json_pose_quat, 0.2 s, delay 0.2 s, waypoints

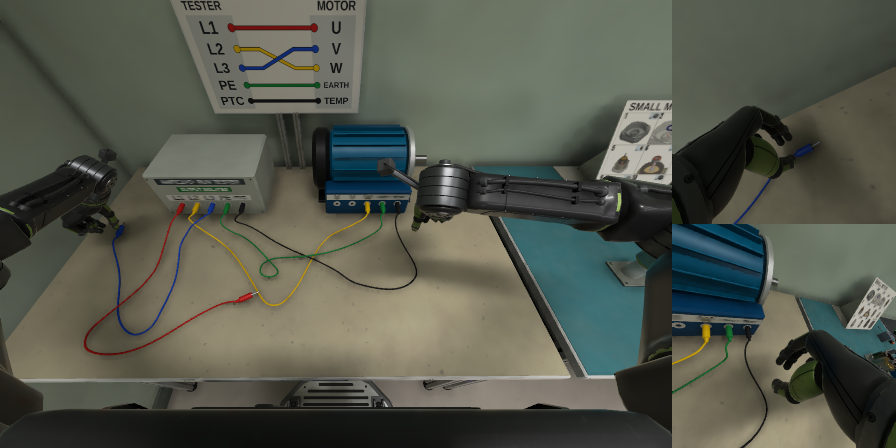R 455 -194 143, 5 6 -100, 78 -62 0, 21, tips 15 28 124, 24 65 125, 6 65 125, -10 40 66, -21 39 60. L 512 637 49, 6 4 -100, 18 -98 -3, 21, tips 15 -29 125, 24 -65 125, 6 -65 125, -10 -40 66, -22 -39 59. Base. Head 0 52. Camera 99 2 585, 62 0 -79, 0 -100 0
{"right": {"position": [0.455, -0.194, 0.143], "rotation": [0.017, -0.900, -0.434, -0.033], "gripper": 0.021, "thumb": [0.015, 0.028, 0.124], "index": [0.024, 0.065, 0.125], "middle": [0.006, 0.065, 0.125], "ring": [-0.010, 0.040, 0.066], "little": [-0.021, 0.039, 0.060]}, "left": {"position": [0.512, 0.637, 0.049], "rotation": [0.019, -0.995, -0.091, -0.032], "gripper": 0.021, "thumb": [0.015, -0.029, 0.125], "index": [0.024, -0.065, 0.125], "middle": [0.006, -0.065, 0.125], "ring": [-0.010, -0.040, 0.066], "little": [-0.022, -0.039, 0.059]}, "base": [0.000, 0.000, 0.000], "head": [0.001, 0.901]}

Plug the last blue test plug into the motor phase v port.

{"right": {"position": [0.456, -0.194, 0.143], "rotation": [0.016, -0.903, -0.428, -0.034], "index": [0.023, 0.065, 0.125], "middle": [0.005, 0.065, 0.125], "little": [-0.021, 0.039, 0.059]}, "left": {"position": [0.523, 0.637, 0.021], "rotation": [0.017, -0.996, -0.077, -0.034], "little": [-0.021, -0.039, 0.059]}, "base": [0.000, 0.000, -0.001]}
